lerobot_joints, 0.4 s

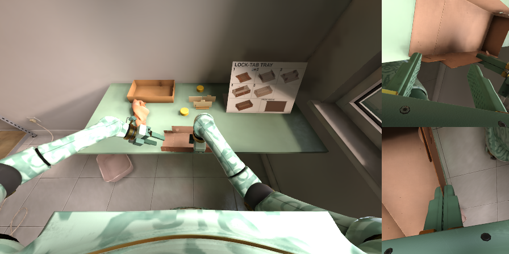R joints 23 -4 -33 90 57 -128 -8, 415 -27 807, 2 10 -99, -100 2 -2, 0. L joints 41 51 -63 95 112 -54 -145, 438 161 845, 9 -71 -70, 0 -70 71, 62. Torso joints 367. Base. Head 0 54. Camera 129 0 1393, 58 0 -81, 0 -100 0
{"right_j1.pos": 23.5, "right_j2.pos": -3.6, "right_j3.pos": -32.8, "right_j4.pos": 89.9, "right_j5.pos": 56.9, "right_j6.pos": -128.1, "right_j7.pos": -7.5, "right_grip.pos": 0, "left_j1.pos": 41.5, "left_j2.pos": 50.9, "left_j3.pos": -63.0, "left_j4.pos": 94.8, "left_j5.pos": 112.3, "left_j6.pos": -54.2, "left_j7.pos": -144.9, "left_grip.pos": 57, "t1.pos": 366.9, "forward.pos": 0.0, "left.pos": 0.0, "turn_left.pos": 0.0, "pan.pos": 0.0, "tilt.pos": 54.3}

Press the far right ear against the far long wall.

{"right_j1.pos": 23.5, "right_j2.pos": -3.6, "right_j3.pos": -32.8, "right_j4.pos": 89.8, "right_j5.pos": 56.9, "right_j6.pos": -128.2, "right_j7.pos": -7.5, "right_grip.pos": 0, "left_j1.pos": 39.9, "left_j2.pos": 49.0, "left_j3.pos": -62.5, "left_j4.pos": 91.2, "left_j5.pos": 113.2, "left_j6.pos": -54.0, "left_j7.pos": -149.1, "left_grip.pos": 57, "t1.pos": 366.9, "forward.pos": 0.0, "left.pos": 0.0, "turn_left.pos": 0.0, "pan.pos": 0.0, "tilt.pos": 54.3}
